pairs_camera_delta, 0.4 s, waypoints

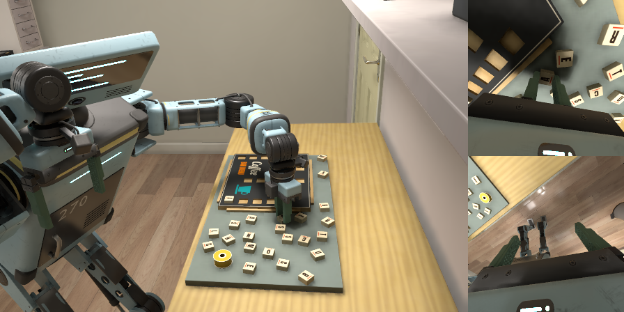R -279 81 727, 7 90 44, -47 42 -78, 110. L 138 166 1167, 7 90 42, 46 35 -82, 26. Base. Camera 1505, -7 -90 -44

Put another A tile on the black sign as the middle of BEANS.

L: position x=-3 y=-27 z=+0 rotation rx=+0.3 ry=+3.5 rz=+1.7 grip=-26 | base forward=+0 left=+0 turn_left=+0.0
